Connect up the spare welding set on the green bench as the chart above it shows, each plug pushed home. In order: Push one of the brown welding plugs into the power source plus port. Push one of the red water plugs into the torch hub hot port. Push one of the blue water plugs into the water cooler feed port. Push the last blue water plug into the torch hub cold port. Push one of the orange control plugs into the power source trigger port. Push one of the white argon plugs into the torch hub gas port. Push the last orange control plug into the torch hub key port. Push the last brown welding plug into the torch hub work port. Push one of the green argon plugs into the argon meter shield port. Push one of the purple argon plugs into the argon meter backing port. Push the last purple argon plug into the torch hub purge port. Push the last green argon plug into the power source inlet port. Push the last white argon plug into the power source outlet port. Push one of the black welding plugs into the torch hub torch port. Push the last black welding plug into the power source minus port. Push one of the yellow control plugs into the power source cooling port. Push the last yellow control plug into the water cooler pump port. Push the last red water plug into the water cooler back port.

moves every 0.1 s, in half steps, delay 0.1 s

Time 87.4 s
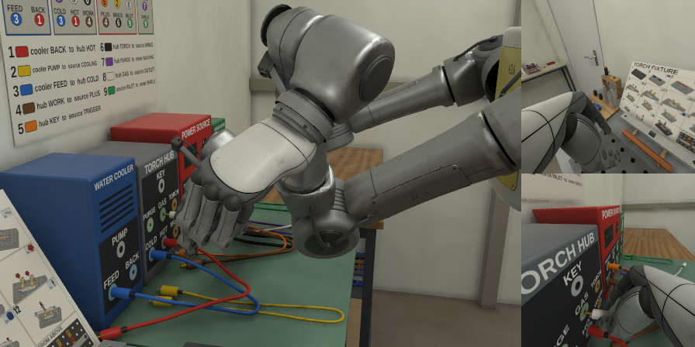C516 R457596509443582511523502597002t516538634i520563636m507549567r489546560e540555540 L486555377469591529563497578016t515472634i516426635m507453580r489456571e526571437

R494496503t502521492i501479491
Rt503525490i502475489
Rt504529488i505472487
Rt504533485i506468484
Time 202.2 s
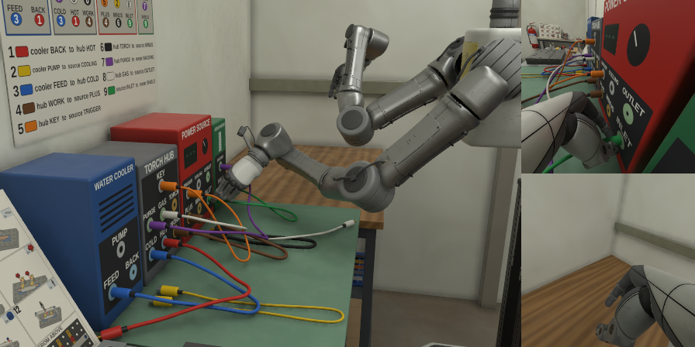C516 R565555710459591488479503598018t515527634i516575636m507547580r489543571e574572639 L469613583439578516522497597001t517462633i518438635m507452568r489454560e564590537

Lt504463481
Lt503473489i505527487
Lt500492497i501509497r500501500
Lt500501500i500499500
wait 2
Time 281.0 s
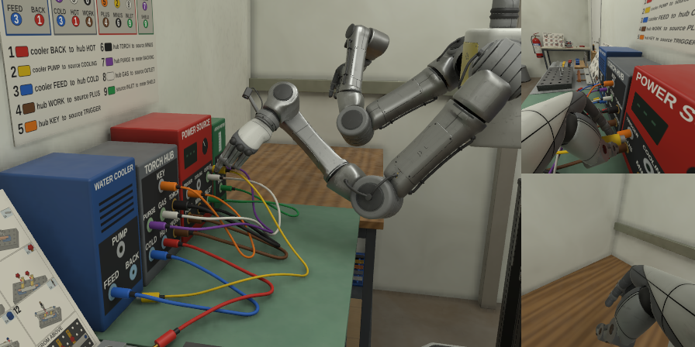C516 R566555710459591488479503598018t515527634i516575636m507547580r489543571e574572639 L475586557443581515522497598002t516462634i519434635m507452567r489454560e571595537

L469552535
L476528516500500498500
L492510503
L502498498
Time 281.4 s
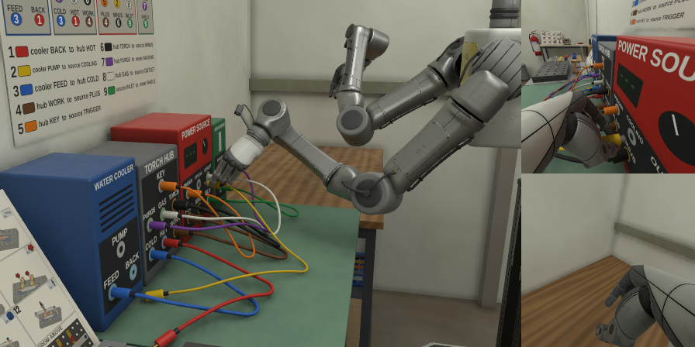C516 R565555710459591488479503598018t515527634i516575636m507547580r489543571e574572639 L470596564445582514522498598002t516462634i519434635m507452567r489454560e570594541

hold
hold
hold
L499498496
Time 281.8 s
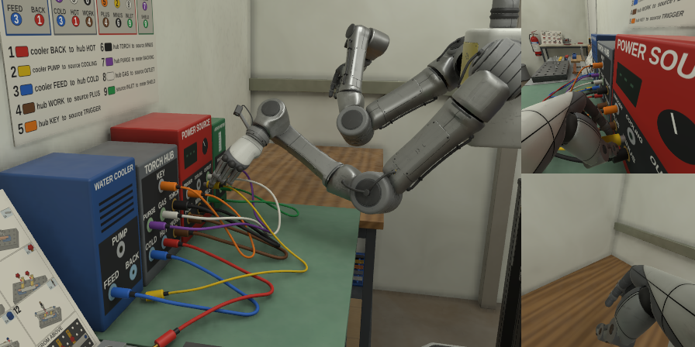C516 R566555710459591488479503598018t515527634i516575636m507547580r489543571e574572639 L471596564445582515522497597002t516462634i519434635m507452567r489454560e570594541

L499498496500500502500
L501498496
Lt507471487
Lt507471487
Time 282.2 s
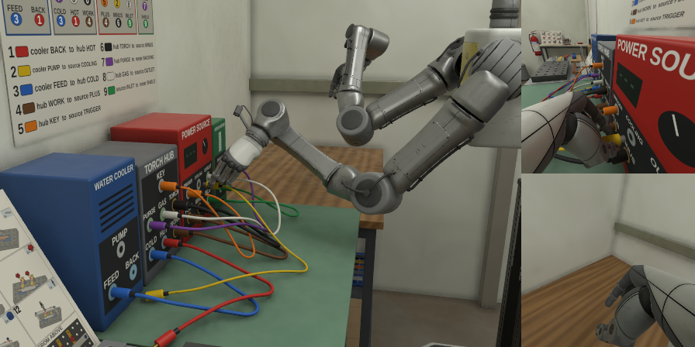C516 R566555710459591488479503598018t515527634i516575636m507547580r489543571e574572639 L470596563444582515522498597002t516462634i519434635m507452567r489454560e570595540

Lt507471487
Lt508471487
Lt508471487
L500498500500498498500t508472487
L494498503499490496500t508472488i504530486
L489498508499484494500t508472488e473470522
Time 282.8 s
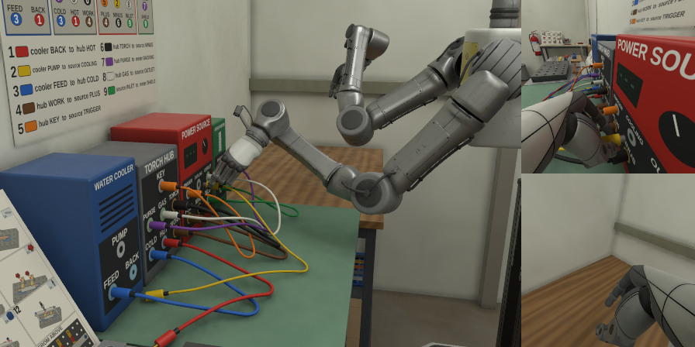C516 R566555710459591488479503598018t515527634i516575636m507547580r489543571e574572639 L470596563445582514521497598002t517462634i519434635m507452567r489454560e569593542

L493498505499488494500t508472488
L498496500t508471488i506529487
L502496498500500500500t508471488
Lt508471488
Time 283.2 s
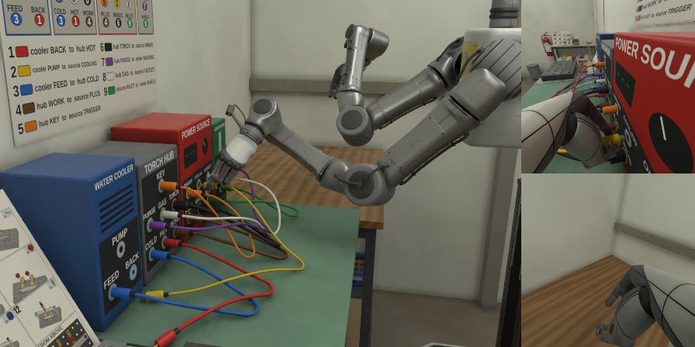C516 R565556710459591488479503598018t515527634i516575636m507547580r489543571e574571639 L469596564447584510514497599002t516462634i517434635m507452567r489454560e567590543

Lt508471487
L500498500t508471487
L498496502t508471487
L496496503t508471488
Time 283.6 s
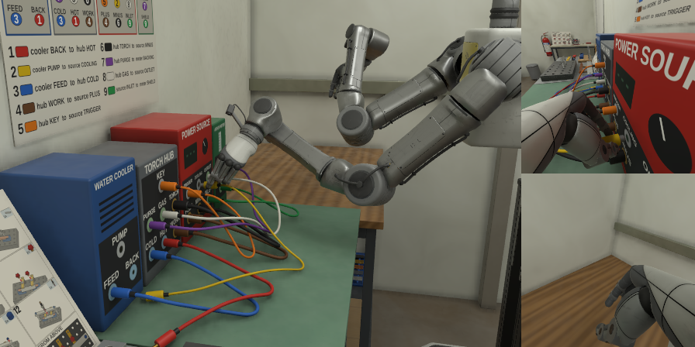C516 R566555710459591488479503598018t515527634i516575636m507547580r489543571e574571639 L468596565447584510514498599002t516462634i517434635m507452567r489454560e566590544

L494496503t508471488
L492498501t508471488
L492498501t508471488
Lt508472488
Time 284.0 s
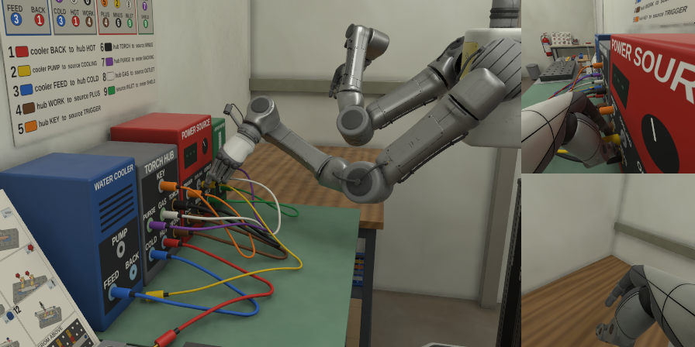C516 R566555710459591488479503598018t515527634i516575636m507547580r489543571e574571639 L466595565447584510514498599002t517462634i517435635m507452567r489454560e565589544

L498498500t508471488
Lt508472488
Lt508472488
Lt508472488
L496500499t508464482i508536481
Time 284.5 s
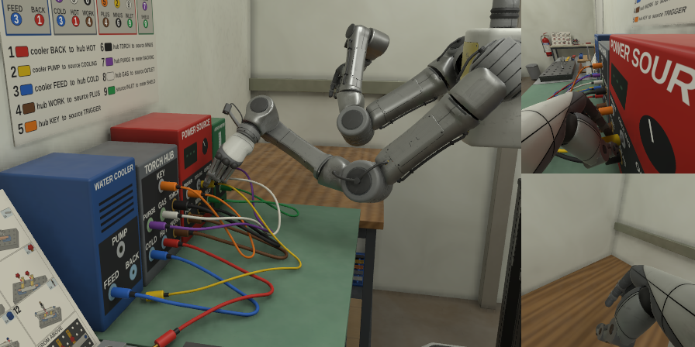C516 R566555710459591488479503598018t515527634i516575636m507547580r489543571e574571639 L466595565447584510514498599002t517462634i517435635m507452567r489454560e565589544

L494500499t508463481i508537480
L490500499t509461480i509539479
L486500502
L482500503
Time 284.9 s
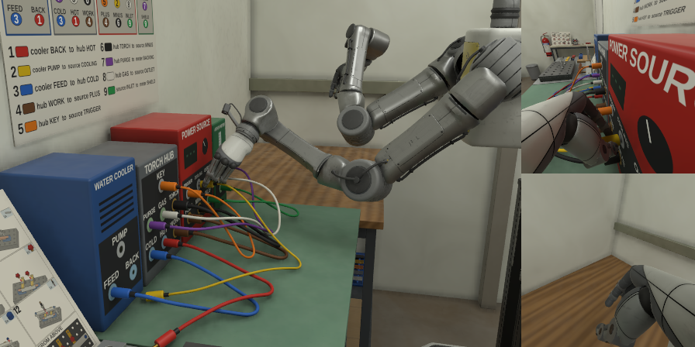C516 R566555710459590488479503598018t515527634i516575636m507547580r489543571e574572639 L466595565447584509514498599002t517461634i517434635m507452567r489454560e564588545

L478500503
L478502503t505462480i508539479
Lt505463481
L498510498t503473485i507530482
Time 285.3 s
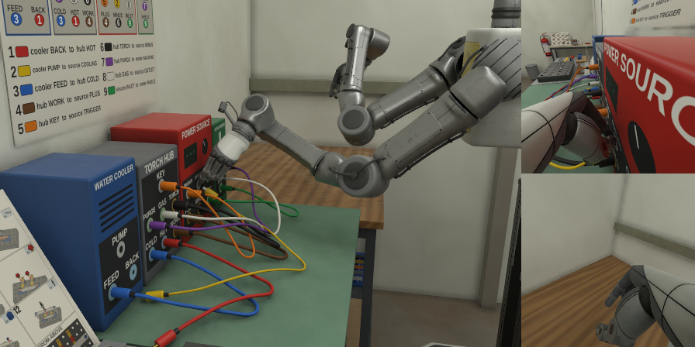C516 R566555710459591488479503598018t515527634i516575636m507547580r489543571e574572639 L463595566447584510514498599000t519450630i518442633m507452567r489454560e563586546

L505502495t503473485i507532481
L508502497t498510504i499495502m500501513r500503511
Lt499506504i500498502
Lt499504503
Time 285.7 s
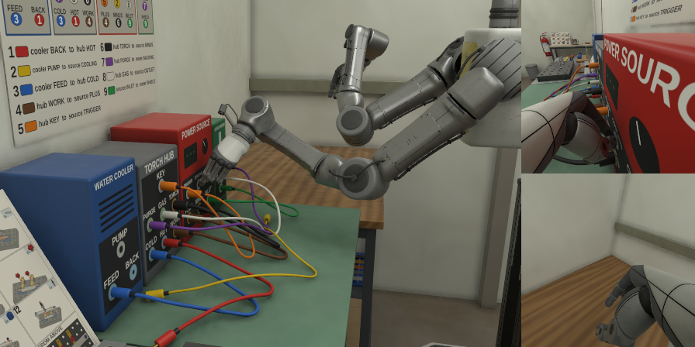C516 R565555710459591488479503598018t515527634i516575636m507547580r489543571e574572639 L464596566447584510514498599000t517457634i518439635m507453579r489457570e564587545

L506496497t500499502i500502501r500500503
L504498497t500497500i500504500
Li500505500
Lt501490496i502510496m500500499r500500499
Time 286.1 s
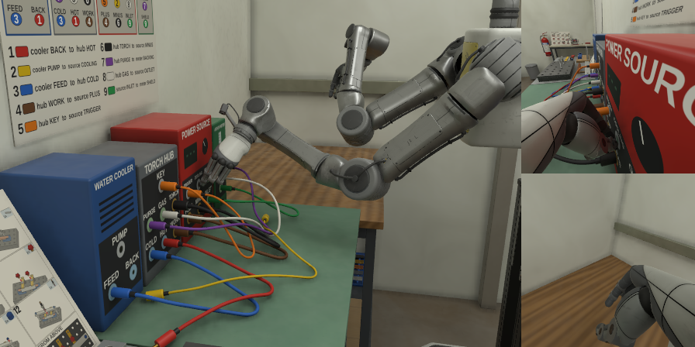C516 R566555710459591488479503598018t515527634i516575636m507547580r489543571e574571639 L464596566447584510514498599000t518455635i517441636m507453580r489457571e564587545

Lt503474489i505525488m500500497r500500497
Lt502478491i504520490
Lt500494496i501506496m500500499r500500499
Lt498513500i499489500m500500502r500500502
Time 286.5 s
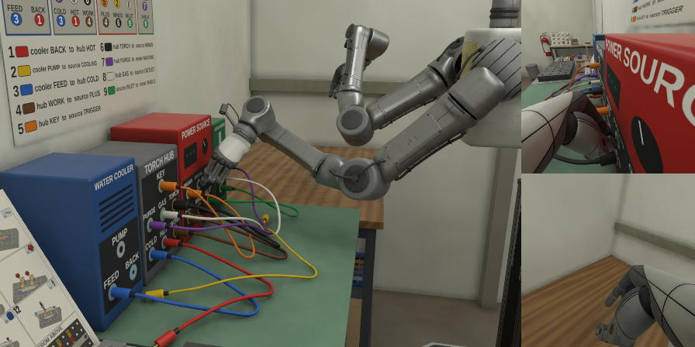C516 R566555710459591488479503598018t515527634i516575636m507547580r489543571e574571639 L464596566447584510514498599000t518453634i518443635m507453578r489457569e564587545

Lt497519500i499483501r500500503
Lm500500502
Li499492501
Li499498500
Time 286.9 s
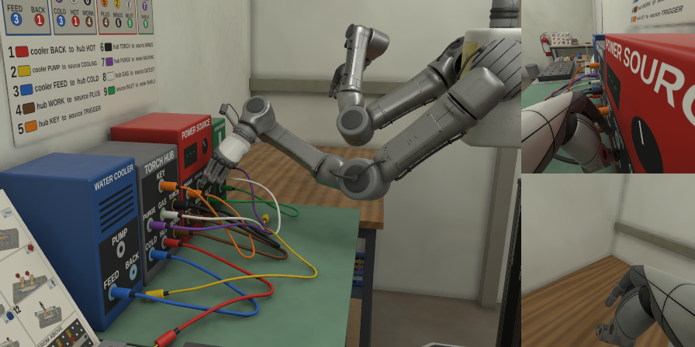C516 R566555710459591488479503598018t515527634i516575636m507547580r489543571e574571639 L464596566447584510514498599015t515472634i517427636m507453580r489457572e564587545

hold
L508500497t500499500
L515502492
L517504491t500497500i500503500
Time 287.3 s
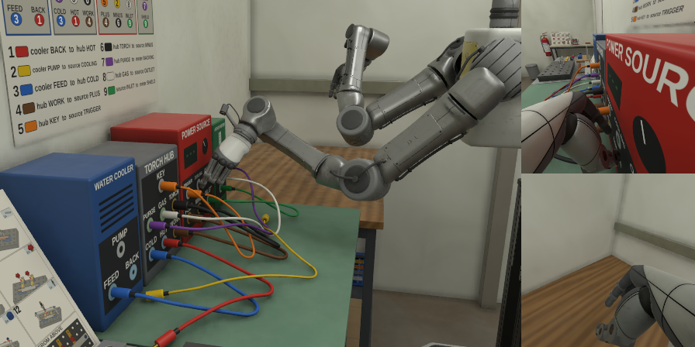C516 R566555710459591488479503598018t515527634i516575636m507547580r489543571e574571639 L466596565446584510514498599015t515471634i516427636m507453580r489457572e565588545

Lt500497500i500505500
Lt500497500i500505500
Lt500497501i500505500
Li500505500
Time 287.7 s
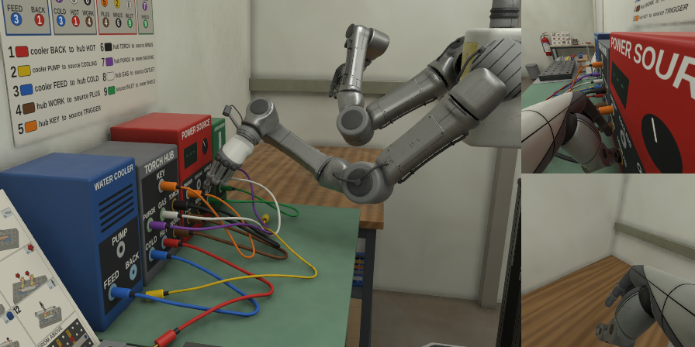C516 R566555710459591488479503598018t515527634i516575636m507547580r489543571e574571639 L466597565446584510514498599009t515468634i516432636m507453580r489457572e566589544

Lt501497500i501505500
Lt501495500i501505500
Lt501495500i501505500
Lt501495500i501505500
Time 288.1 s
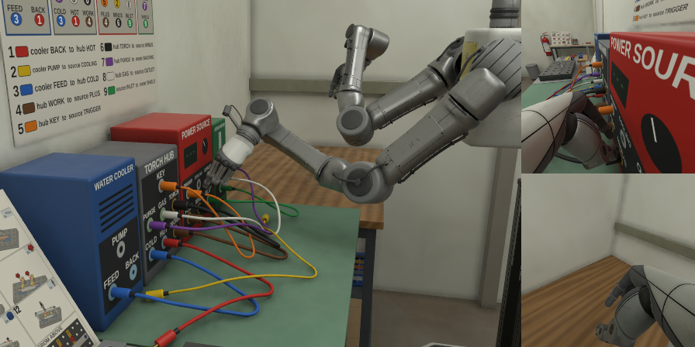C516 R566555710459591488479503598018t515527634i516575636m507547580r489543571e574571639 L466597565447584510514498599001t516463635i517438636m507453580r489457572e566589544

Lt501495500i501506500
Lt501495500
Lt501495500
Lt501495500i500503499
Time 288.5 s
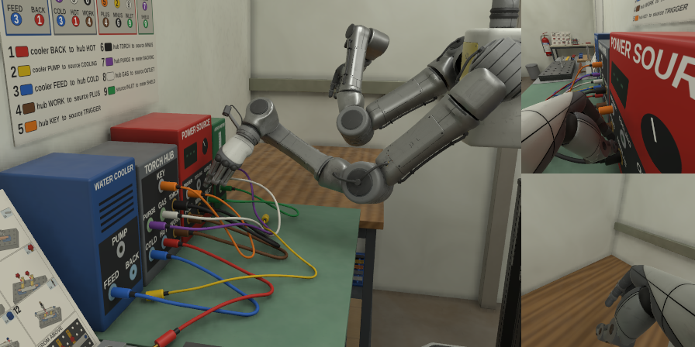C516 R566555710459591488479503598018t515527634i516575636m507547580r489543571e574571639 L466597565447584510514498599000t517458635i518443636m507453580r489457572e566589544

Lt500495499i500507498r500500499
Lt502483493i503520492m500500497r500499497
Lt501489496i502513496r500500497
Lt500496498i501505498m500500496r500500497
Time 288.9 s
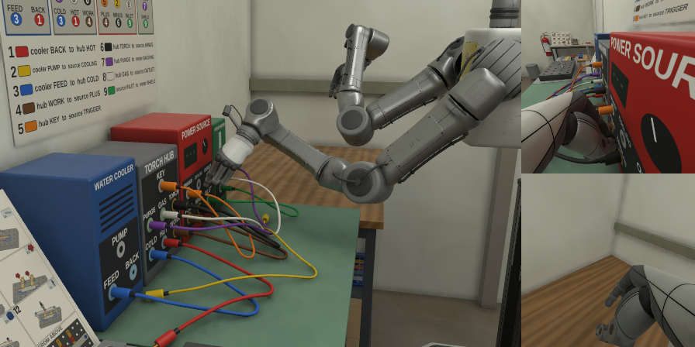C516 R566555710459591488479503598018t515527634i516575636m507547580r489543571e574571639 L466597565447584510514498599000t517457635i518446635m507453577r489456569e566589544

L514496496500508500500t500498499i500501500m500500499
L531494489500522500500t499503499i499494501m500500501r500500501
L544492485500532500500t499508499i498485501m500500503r500500503
L548492485500536500500t498510499i498484500m500500503r500500504
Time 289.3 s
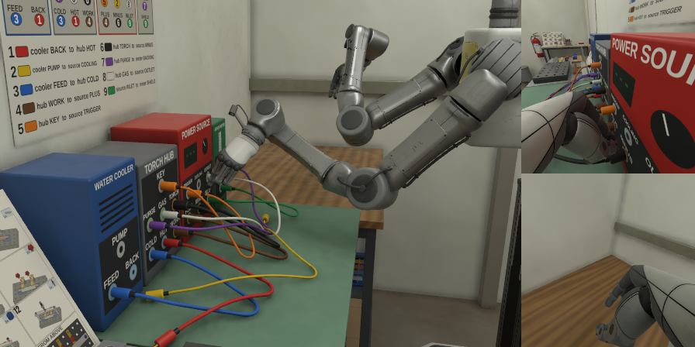C516 R566555710459591488479503598018t515527634i516575636m507547580r489543571e574571639 L473595563449584518531498595001t516463634i517439636m507453579r489457570e570595539

L546494485500538500500t499508500r500500502
L541500488500538500500
L537502489500536500500e524524440
L533504489500536500500e513516423
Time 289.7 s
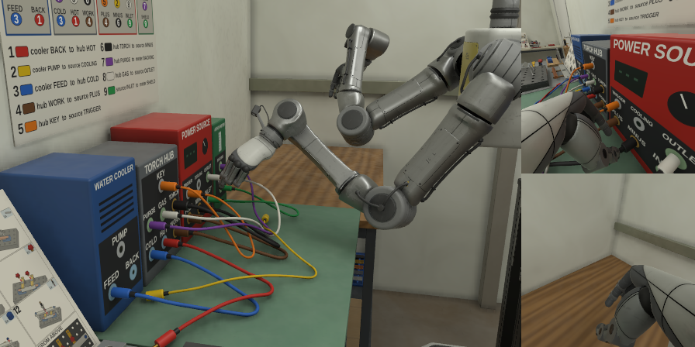C516 R566555710459591488479503598018t515527634i516575636m507547580r489543571e574571639 L480595562454584530552498585011t515469634i516430635m507453580r489457571e578602528

L531506489502536498500e513510421
L529508492502536498500e517510435
L527508494502538500500
L525510494500538500500t500499500
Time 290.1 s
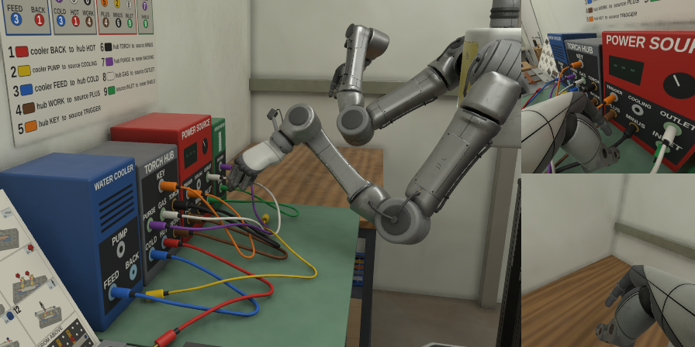C516 R566555710459591488479503598018t515527634i516575636m507547580r489543571e574572639 L487597561464584541573497569011t515469634i516430635m507453580r489457571e582604514

L525512494500536500500
L528514496500536500500
L530516498502538500500
L530518498502538500500
